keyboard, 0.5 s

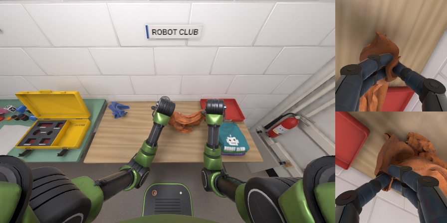R 254 603 462, -9 94 33, -72 17 -67, 0, tips 0 -9 145, 12 3 147, -12 4 147. L -4 605 469, 8 96 27, -18 -25 95, 0, tips 0 8 145, 12 -6 147, -12 -9 146. Base. Head 0 52. Camera 856, 0 79 61, 100 0 0

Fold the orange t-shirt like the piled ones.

R> a1 r69 w19 i6 q2 L> a7 r69 s4 i5 q5 l3
